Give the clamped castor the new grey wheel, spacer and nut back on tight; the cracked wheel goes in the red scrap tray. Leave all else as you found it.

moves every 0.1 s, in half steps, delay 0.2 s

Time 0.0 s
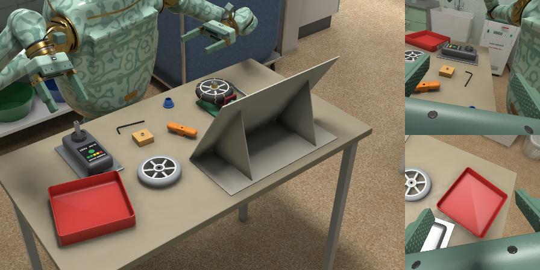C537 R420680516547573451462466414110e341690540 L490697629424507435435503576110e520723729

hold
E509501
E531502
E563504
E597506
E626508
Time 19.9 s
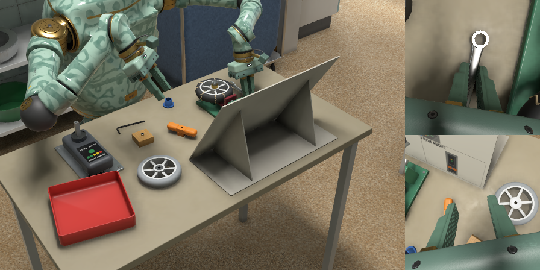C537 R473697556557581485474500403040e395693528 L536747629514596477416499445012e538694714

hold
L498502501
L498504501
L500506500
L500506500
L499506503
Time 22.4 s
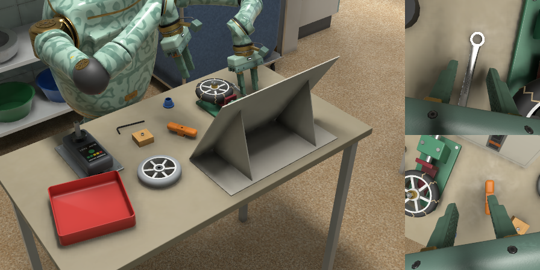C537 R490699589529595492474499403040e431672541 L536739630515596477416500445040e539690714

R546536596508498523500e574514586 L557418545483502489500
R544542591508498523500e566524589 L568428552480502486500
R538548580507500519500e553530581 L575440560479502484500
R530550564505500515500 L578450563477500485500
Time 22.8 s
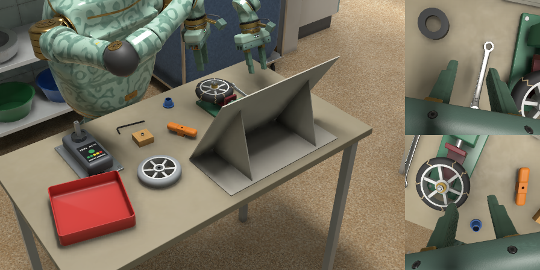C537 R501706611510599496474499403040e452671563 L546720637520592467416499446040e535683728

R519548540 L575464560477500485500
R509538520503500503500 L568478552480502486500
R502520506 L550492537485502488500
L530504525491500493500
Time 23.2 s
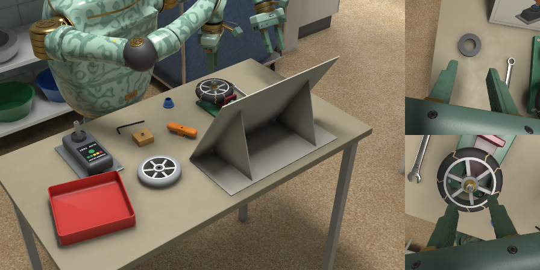C537 R507716623500600499474499403040e457677573 L562711649530583453415500447040e525680744

R500500500 L513508512
hold
hold
hold
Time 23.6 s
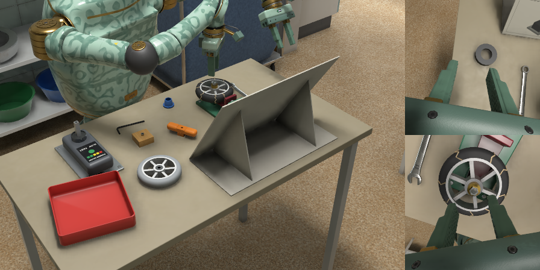C537 R507718623500600500474500403040e457678573 L568712654533579448415500447040e522680748

hold
hold
R497498499
hold
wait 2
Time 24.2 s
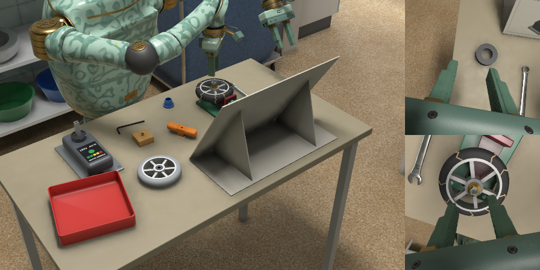C537 R507718623500600500474500403040e457678573 L568712654533579448415501447040e522680748

R501510497500498500483
R502524495
R502534495
R501536497
R498532501
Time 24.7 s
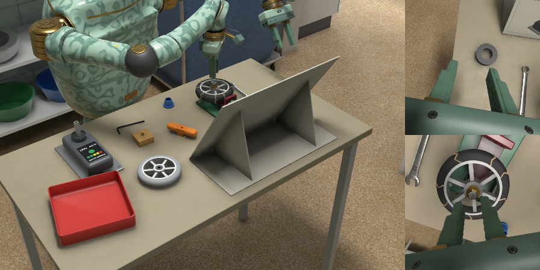C537 R507722622500600500475500403023e457682573 L568712653533579448415500447040e523680748

R498524501
R500516500
R500510500
hold
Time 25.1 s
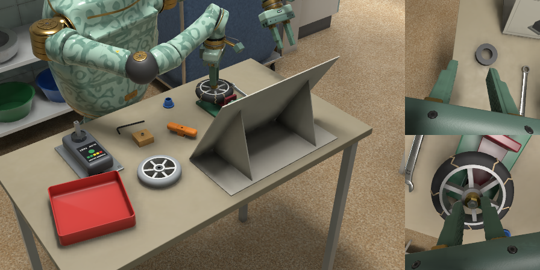C537 R507727622500600500475500403023e457685573 L568712654533579448415500447040e523680748

R498500501
hold
hold
R500500500502472499477
R500500500502442499500
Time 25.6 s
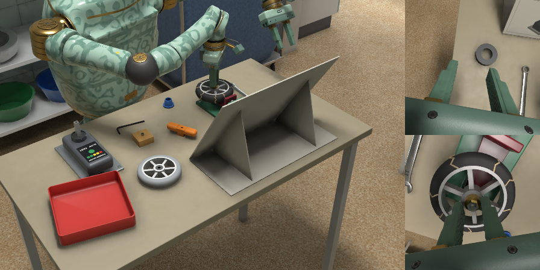C537 R507728622500600500475500403023e457686573 L568712654533579448415500447040e523680748

R498500501500422500500
R499498503500412500500
R499498503500406500500
R499498503502406499500e499512504
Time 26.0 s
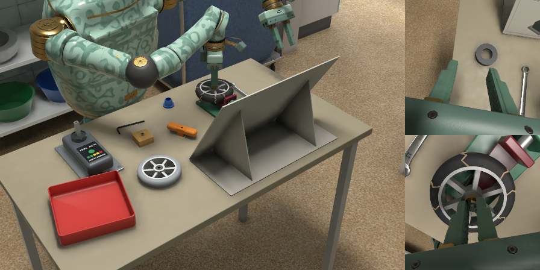C537 R508728622500600500517500401012e456691574 L568712654533579448415500447040e523680748

R499498503502406499500e500504500
R499498503500406500500e500498500
R499498503500414500500
R499498503502430499500
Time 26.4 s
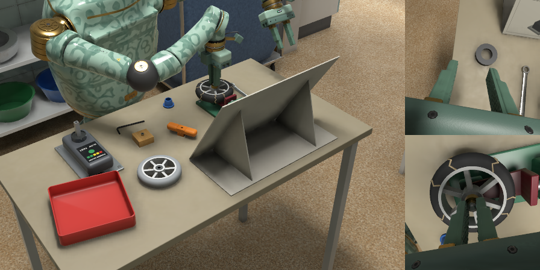C537 R508728622500600500575500434012e457693575 L568712653533579448415501447040e523680748

R499498503502458499500
R497498503500484500500
R497500503500496500500
hold
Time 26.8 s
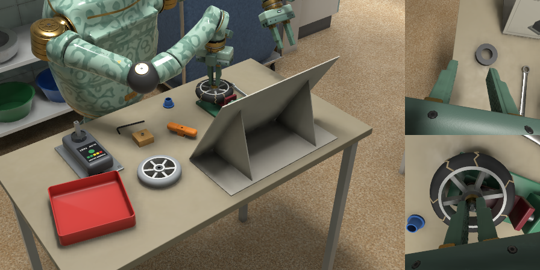C537 R508728622500600500595500469012e456695576 L568712653533579448415500447040e522680748

hold
R498498501500500500500
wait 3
R499498503500536500510
R497500503500574500508
